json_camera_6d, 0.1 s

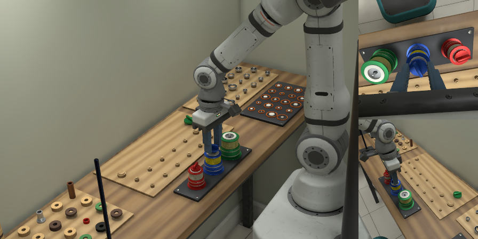R 94 72 1666, 6 86 50, -66 41 -62, 32. Camera 994, -7 -86 -50
{"arm": {"position": [0.094, 0.072, 1.666], "rotation": [0.744, 0.296, -0.598, -0.665, 0.412, -0.623], "gripper": 0.032}}

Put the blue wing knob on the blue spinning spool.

{"arm": {"position": [0.094, 0.079, 1.670], "rotation": [0.744, 0.297, -0.599, -0.665, 0.412, -0.623], "gripper": 0.028}}
